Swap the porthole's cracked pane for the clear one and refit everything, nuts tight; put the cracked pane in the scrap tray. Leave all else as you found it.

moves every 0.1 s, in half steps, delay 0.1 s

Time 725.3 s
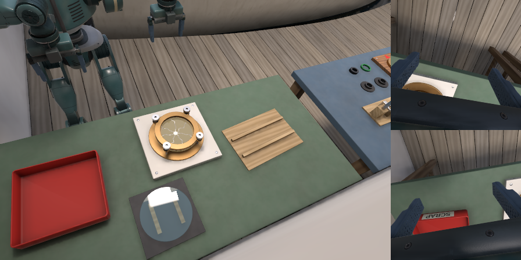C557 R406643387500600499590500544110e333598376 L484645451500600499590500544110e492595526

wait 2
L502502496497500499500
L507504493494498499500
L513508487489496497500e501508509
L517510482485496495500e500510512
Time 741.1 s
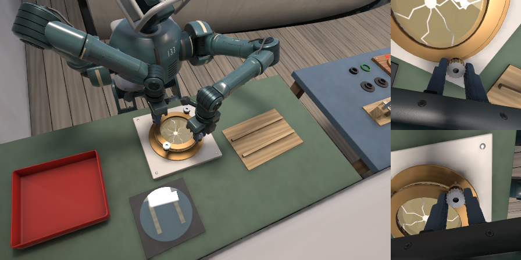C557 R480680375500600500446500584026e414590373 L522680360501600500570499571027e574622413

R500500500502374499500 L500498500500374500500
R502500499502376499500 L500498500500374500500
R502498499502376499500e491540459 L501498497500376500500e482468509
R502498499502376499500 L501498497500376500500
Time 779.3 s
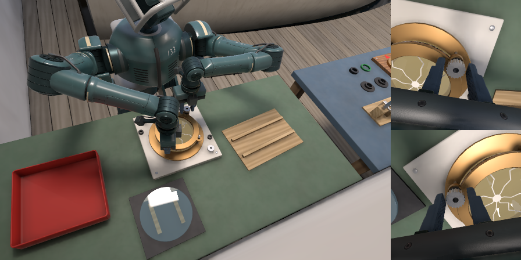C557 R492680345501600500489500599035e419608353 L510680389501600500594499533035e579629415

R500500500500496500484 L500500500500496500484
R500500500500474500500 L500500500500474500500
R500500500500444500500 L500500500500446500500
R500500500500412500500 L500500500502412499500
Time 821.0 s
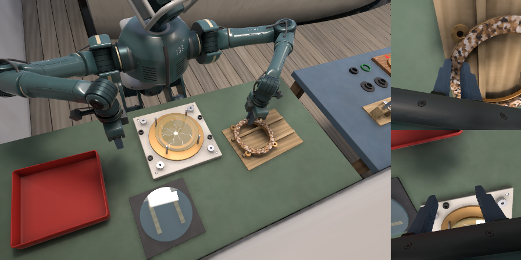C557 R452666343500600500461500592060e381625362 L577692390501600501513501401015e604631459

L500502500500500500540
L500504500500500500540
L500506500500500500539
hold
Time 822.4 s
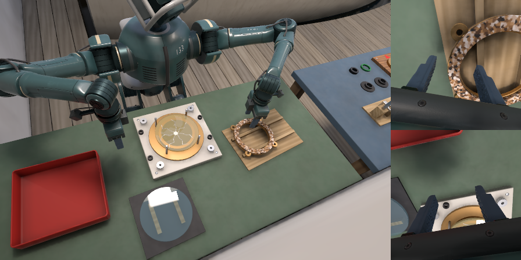C557 R452666343500600500461500592060e381625362 L576689390501600501513501401060e604629459

R514504508 L437470440
R518504510501500497500 L422478428e461458411
R519504512501500497500 L419480426e454462411
R519504512 L419482426e447468411
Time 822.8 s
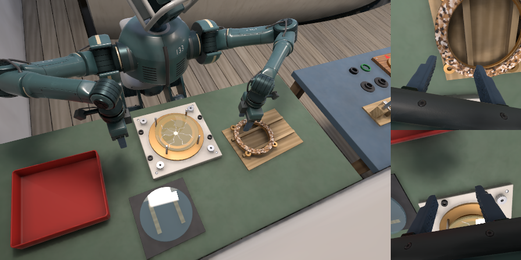C557 R455666345501600501461500592060e383624362 L565682379502600501513501401060e598622445

R516504511501500497500 L420482425e444476414
R519504512502500496500 L419480426e439482418
R519504512 L420480428e437488421
R519506512501500497500 L421482429498500501500e433492426
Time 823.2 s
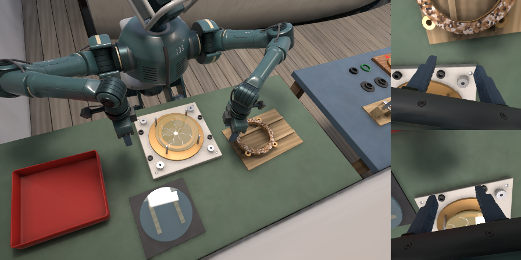C557 R459667347503600501461500592060e385623361 L548678363502600501513501401060e586616426

R520506513501500497500 L421484434e431494435
R526510515 L432486467499494503500
R533512515 L450492510498488504500
R542516519 L467496556498482504500
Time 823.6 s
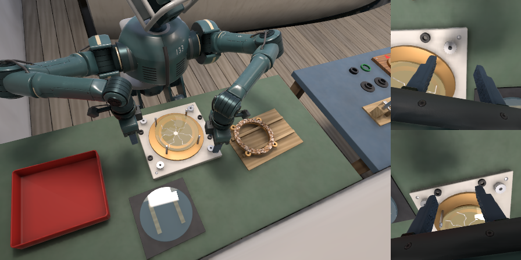C557 R463669350504600502461500592060e387622359 L532675351501600501515501401060e573615413

R546520521 L475500589499476506500
R549524522 L479506603499474506500
R546528521 L483512598499476506500
R537542515 L485528575500482504500
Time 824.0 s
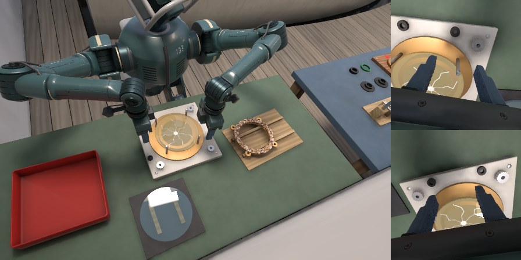C557 R472673354504600502461500592060e395620356 L526675367499600499530500405060e578610422

R525556510 L490546544499490503500
R513560506 L492556521501496502500
R507552503e508512490 L494552506
R503536501e504506495 L497538499
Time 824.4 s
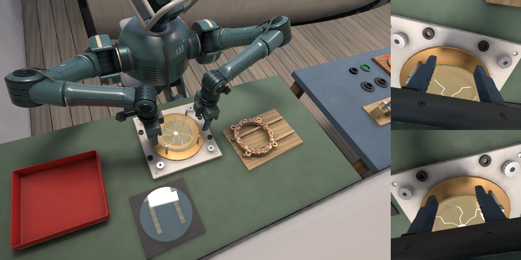C557 R478683356504600502461500592060e401622353 L524683378497600498538500408060e581611426

R503522501 L499522498
L500510500
R500502500
hold
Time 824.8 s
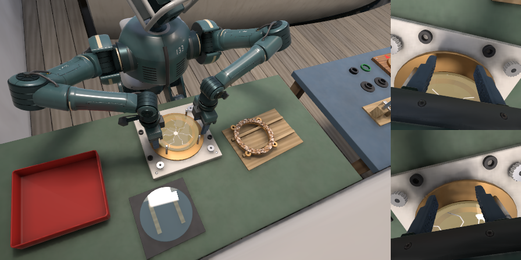C557 R479688357504600502461500592060e402623352 L524689378496600499538500408060e581613424

hold
R504500502 L494500499
R509502504 L489500497
R516502507 L482500494
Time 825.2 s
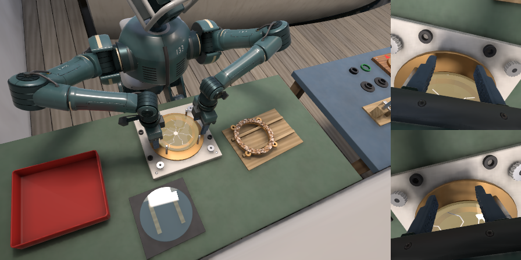C557 R479688357504600502461500592060e402623352 L523689378496600499538500408060e581613423

R519502507 L480498491500498500500
R516500507 L483498492
R519498507 L480496491
R519490507 L479488492
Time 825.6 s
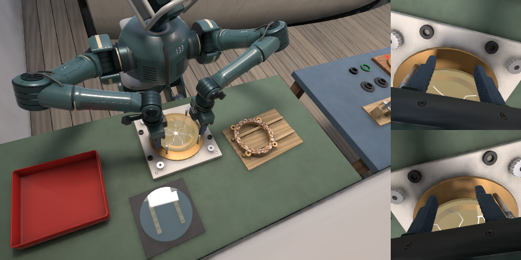C557 R480689357502600501461500592060e405623351 L522689377499600500539500408060e579612421

R520480509 L479478492
R520460509 L479458492
R520444509 L479442492
R519432507504500491500 L480430491
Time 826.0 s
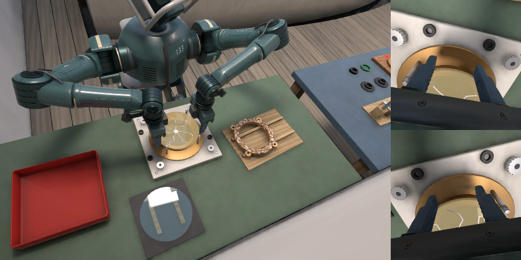C557 R480684357501600501461499592060e406621352 L522684377500600501539501408060e578610422

R519428507 L479426489
R521438503 L482436486
R523454495 L485452479
R534474472 L496474455
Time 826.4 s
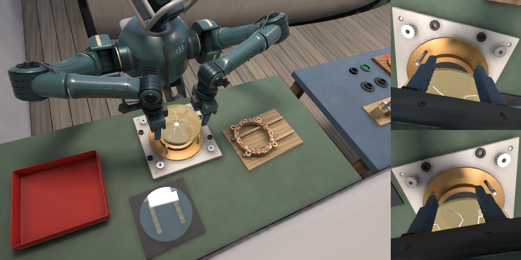C557 R480671357501600501461499592060e405617354 L522671376500600501539501408060e577607425

R544488446 L504488431
R553498427 L513496412e483514466
R555498419 L517498402
R556498416 L518498400
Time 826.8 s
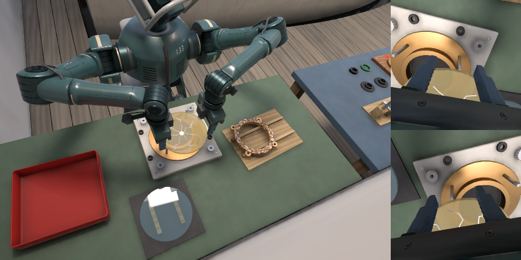C557 R486669343501600502461499592060e410617353 L527669363500600501539501408060e575608421

R558498415502498492500 L519498399
R558498415 L519500399494500506500
R558498415 L518498400
R556498416 L519498401494500506500
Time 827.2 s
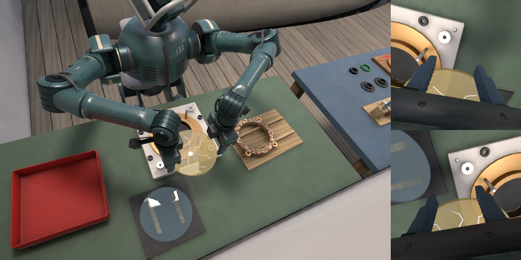C557 R493669324501600502461499592060e421620350 L535669344499600501539501408060e570613412

R555500421 L516500405
R547500440 L508500426
R538500462 L499500449
R527498486 L489498471
